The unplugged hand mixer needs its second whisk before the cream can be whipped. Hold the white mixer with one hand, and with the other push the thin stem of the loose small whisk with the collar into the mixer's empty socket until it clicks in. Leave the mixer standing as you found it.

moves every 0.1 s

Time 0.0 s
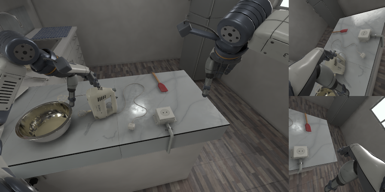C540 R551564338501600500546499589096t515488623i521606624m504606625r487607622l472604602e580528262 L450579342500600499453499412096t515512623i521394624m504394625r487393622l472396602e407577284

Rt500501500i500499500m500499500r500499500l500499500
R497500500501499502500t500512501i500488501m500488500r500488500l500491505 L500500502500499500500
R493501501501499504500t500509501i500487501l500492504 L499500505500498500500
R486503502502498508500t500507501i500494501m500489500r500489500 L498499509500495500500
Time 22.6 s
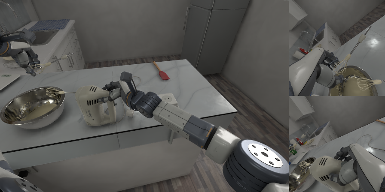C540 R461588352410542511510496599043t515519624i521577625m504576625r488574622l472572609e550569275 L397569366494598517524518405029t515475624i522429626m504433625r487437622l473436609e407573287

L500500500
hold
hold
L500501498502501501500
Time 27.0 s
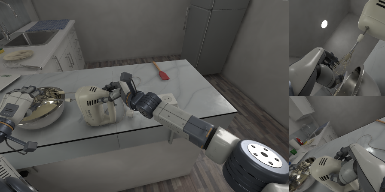C540 R461588352410542511510496599043t515519624i521577625m504576625r488574622l472572609e550569275 L400592350485549586468579448029t515475624i521429626m503433625r487438622l473436609e442617260

hold
hold
R499501500 L502500500
R498501500t504542484i499475494m500486496r500493499 L504500499t504461483i499528490m501511496
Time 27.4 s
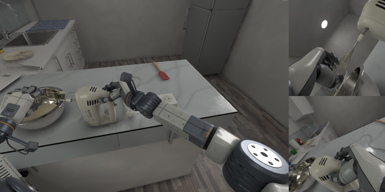C540 R461588352410542511510496599043t515519624i521576625m504576625r488574622l472572609e550569275 L401592349485549586468579448029t514475624i521429626m503433625r487438622l473436609e442617260

Rt504545482i499474493m500485496 L505500499t504462484
R497501500 L505500500t503468488i500524492m502509497
R496502500r501492498 L506501501t504464486i500527491m502510497
L507501501t505460482i500529490m502511496
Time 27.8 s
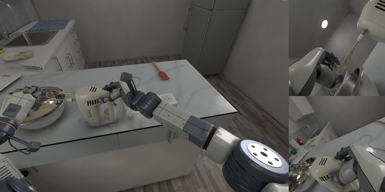C540 R461588352410542511510496599042t515519624i521576625m504576625r487574622l472572609e550569275 L402592349484549586468580448029t514474624i521429626m503432625r487438622l473436609e444617260

R495502500 L508501500t505458481i499530489m501512496
R494503500 L508501500
L508501500
R493503500 L509501501m501512495
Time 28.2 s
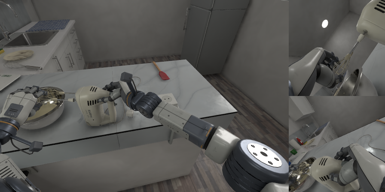C540 R461588352410542511510496599042t514519624i521576625m504576625r488574622l472572609e550569275 L403591349483549585469580448028t514474624i523429626m503433625r487438622l473436609e445618259

R492503500 L511502501
R491504499 L512502501
L512502501
R490504499r500493498 L513502501t507457479i497527490
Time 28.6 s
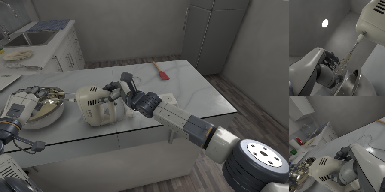C540 R461588353410542510510496599042t514519624i521576625m504577626r488574622l472572609e550569275 L405591349482549585470580448028t513474624i523429626m503433625r487438622l473436609e446618259

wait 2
L509501501
hold
L509501501
R490504500 L510501501
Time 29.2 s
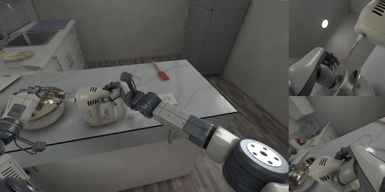C540 R461588353410542510510496599042t514519624i521576625m504577626r487575622l472572609e550569275 L405591349483549585469580448028t512474624i520429626m502432625r487438622l473436609e447618259

R489505500 L512501501
L513502501
R488505499 L513502501
L513502502
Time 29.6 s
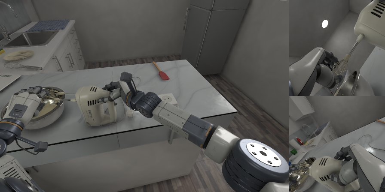C540 R461588353410542510510496599042t514519624i521576625m504577626r487575622l472572609e550569276 L406591349482549585469580448029t511474624i520429626m502431626r487438622l473436609e448619259

R487506499 L514502502
hold
L514501502
hold
hold
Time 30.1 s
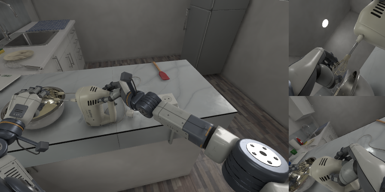C539 R461588353410542510510496599042t514519624i521576625m504577626r487575622l472572609e550569276 L407591349481549585470580448029t510474624i519429626m502431626r487438622l473436609e449619259

R489505499 L511502502
R490505499 L508502503
R492504499 L505501502
R493504499 L502501502
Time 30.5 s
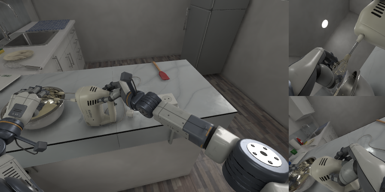C540 R461588352410542510510496599042t514519624i521576625m504577626r487575622l472572609e550569275 L406591349483549585469580448028t512473623i520428626m502431625r487438622l473436609e447618259

R495504499 L499501501
R497503499 L496501501
R498503500 L494501500
R500502500 L493501500t506460481i499530490
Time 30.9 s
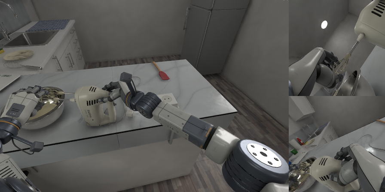C540 R460588352410541510510496599042t515519624i521576625m504576626r487574621l472572609e550569275 L405592349485549586468580449028t514472623i521427626m503431625r487438622l473436609e445618259

hold
hold
hold
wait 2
L497500500
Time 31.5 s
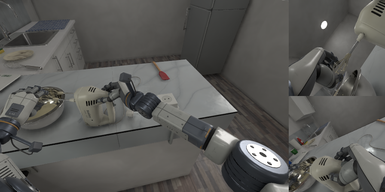C540 R460588352410541510510496599042t515519624i521576625m504576626r487574621l472572609e550570275 L404592349485549586468579449028t514472623i521427626m503431625r487438622l473436609e444618259

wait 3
Rt502527493i500485497m500491498r500497500 Lt502476492i499518496m501508498
Rt500503500i500499500m500499500r500499500 L498501500t500498500i500502500m500501500
Rt500498500i500502500m500502500r500502500l500502500 L499501500t500502500i500498500m500498500r500498500l500498500
Rt500497500i500504500m500504500r500504500l500505500 L500501500t500503500i500496500m500496500r500495500l500495500
Rt500490499i500509500m500509500r500509500l500513500 Lt500510499i499492499m500492499r500489500l500488500
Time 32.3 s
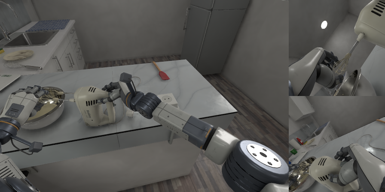C540 R461589352410542511510497599048t516516625i521578625m504578626r487576622l472574609e550570275 L404592349485549586468579449034t514475624i521424626m503429626r487435622l473434609e445618259

R502500500t499483499i500514500m500513500r500514500l500518499 L501499499t501523500i499481499m501483500r500477500l499476500
R506496499t500488500i500508500m500509500 L503496493t501531501i500474499m501473500r500468500l499474497
R513491498t500496500 L504491486t501528500m501473500r500474501l500478494
R521487498 L506486481498499499500i500490498m500482499r500480499l501486494e500501492
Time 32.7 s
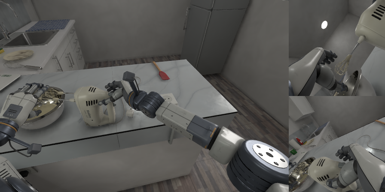C540 R464587352410542511510497599073t515502624i521589625m504590626r487589622l472592608e553569275 L405590346485549586468579448092t515506625i521397625m504402626r487403623l472406608e445618257

R526485497t500502500 L509483481495499498500i500497499e495500492
R528484497t500501500 L513482491489499497500l500494497e486497497
R528483497 L516482502485499496500
R528485497 L517484507483498495500
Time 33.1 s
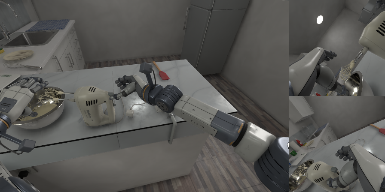C540 R476580351410542511510496599071t515504624i521589625m504590626r487589622l472592608e565564273 L410583342485562577472572436096t515512623i521395624m504394625r487393622l472396603e439616256

R528485497 L518484508482498494500
R528484497 L518484507483498494500
R527484497 L517484507483497494500
R522487497 L517484508483497494500
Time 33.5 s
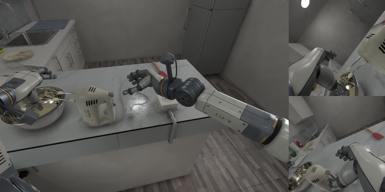C540 R488573349410542511510497599070t515504624i521589625m504590626r487589622l472592608e575559270 L418577344488582557480554418096t515512623i521394624m504394625r487393622l472396602e425608266

R517490498 L518484508482498494500
R509495499 L517485508482498494500
L518485508482498495500e473456525
L522489509483497495500e475454519
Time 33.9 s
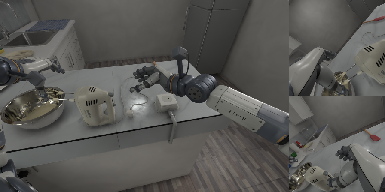C540 R493570348410542510510497599070t515504624i521589625m504590626r487589622l472592608e578557268 L425571346493595532486530406096t515512623i521394624m504394625r487393622l472396602e412590278

R500500500 L527496510483496495500
L534506512484496495500
L537513513486495496500
L531514510489496497500
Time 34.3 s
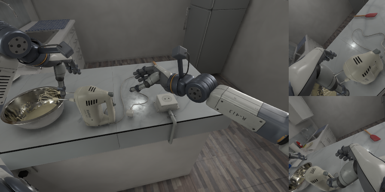C540 R493570349410542510510497599070t515504624i521589625m504590626r487589622l472592608e578557268 L439573350497600507494506400096t515512623i521394624m504394625r487393622l472396602e406572285

L521511507493497497500
L511506504
hold
hold
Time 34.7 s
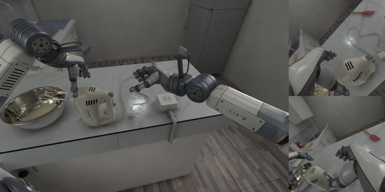C540 R493570349410542510510497599070t515504624i521589625m504590626r487589622l472592608e578557268 L444576351499600500497500400096t515512623i521394624m504394625r487393622l472396602e405566287

hold
L502505501t500498501i500503501m500503500r500503500l500502501
L504510501500501499500
L505515502
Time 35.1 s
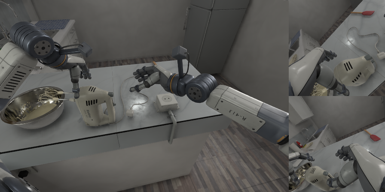C540 R493570349410542510510497599070t515504624i521589625m504590626r487589622l472592608e578557268 L445578351500600500497500400096t515511623i521397625m504396625r487396622l472397603e405567287

L504518502500501499500
L502519501
L501518500
L500515500
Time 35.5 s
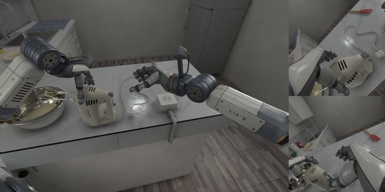C540 R493570349410542510510497599070t515504624i521589625m504590626r487589622l472592608e578557268 L446586352501600500496500400096t515510624i521397625m504397625r487396622l472398603e406573285

L500512500
L500507500
L500503500
hold
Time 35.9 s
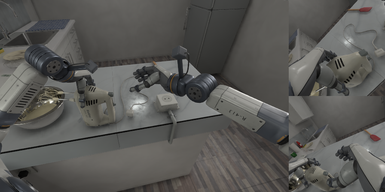C540 R493570349410542510510497599070t515504624i521589625m504590626r487589622l472592608e578557268 L446589352501600500496500400096t515510624i521397625m504397625r487396622l472398603e406576284

hold
Lt500494500i500505500m500506500r500504500l500501501
hold
Lt500495501i500505500m500506500r500504500
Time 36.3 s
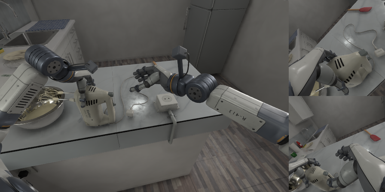C540 R493570349410542510510497599070t515504624i521589625m504590626r487589622l472592608e578557268 L446589352501600500496500400090t515507624i521402625m504401625r487400622l472398604e406576284

Lt500497501i500505500m500505500r500504500l500503502
Li500505500m500505500r500504500l500503502
Li500505500m500505500r500504500l500503502
Lt500506499i500505500m500505500r500504500l500503502
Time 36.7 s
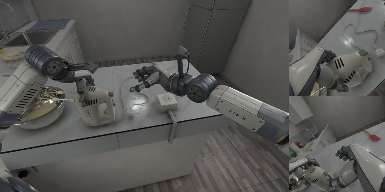C540 R493570349410542510510497599070t515504624i521589625m504590626r487589622l472592608e578557268 L446589352501600500496500400081t515503625i521407625m504407625r487404622l472402606e406576284

Li501500500m500505500r500504500l500504502
Lt500495500i500502500m500501500r500508500l500508503
Lt500476502i500510501m500505500r500506500
Lt501460499i499519500m500510499
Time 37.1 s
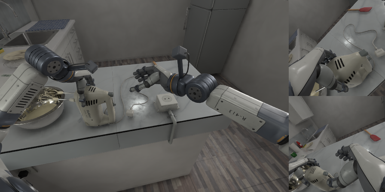C540 R493570348410542510510497599070t515504624i521589625m504590626r487589622l472592608e578557268 L446589352501600500496500400074t515499626i521410626m504409625r488411622l472410609e406576284

Lt502454494i499524498m500513499r500506500
L500499500i499525498r500507500
L500495501t503456492i500527497m500515498l500502500
L499491503r501507500
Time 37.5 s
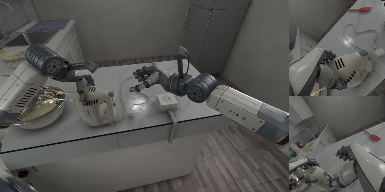C540 R493570348410542510510497599070t515504624i521589625m504590626r487589622l472592608e578557268 L447589352501600500495500400070t515495626i521411626m504410625r487412622l472411609e406575284

L498490511501497500500
L497491519501494500500t501456492
L496491525501493500500
L496492528501493500500e495449508
